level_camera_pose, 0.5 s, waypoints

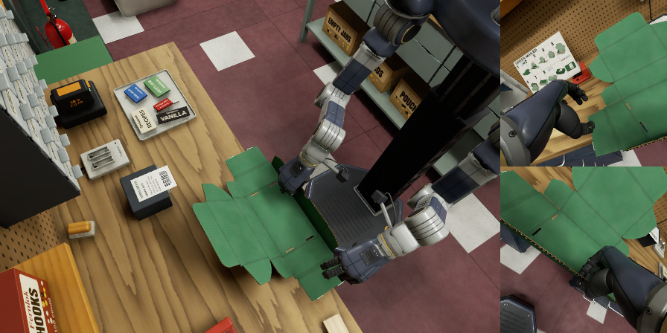R 186 977 448, 16 98 11, -82 20 -54, 0, tips 15 38 122, 19 53 124, 4 53 124, -12 51 121, -28 52 109. L 255 880 202, -26 96 3, 82 21 53, 45, tips 15 -17 124, 24 -77 125, 6 -77 125, -10 -40 67, -22 -39 59. Base. Camera 1899, 4 88 47, 100 -5 0
R546744362516598511418520446000t500500500i500500500m500500500r500500500l500500500 L564720301474596503582521553045t500500500i500500500m500500500r500500500l500500500 B500500500

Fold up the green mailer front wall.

R543745360544585529429552454000t501520492i501486493m500493496r500496498 L564720301473596503582521553045i500499500l500502498
